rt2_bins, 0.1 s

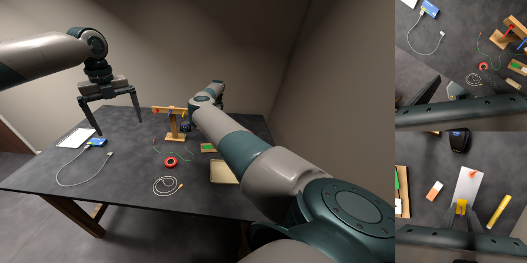R 698 -603 871, 0 0 -100, 82 -57 0, 29. L 646 -81 1124, 0 0 -100, 0 -100 0, 128. Base. Camera 127 -53 1440, 63 -46 -62, -59 -81 0

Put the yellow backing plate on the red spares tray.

0 128 128 131 128 128 128 210 128 128 128 128 128 128 0 128 128 128
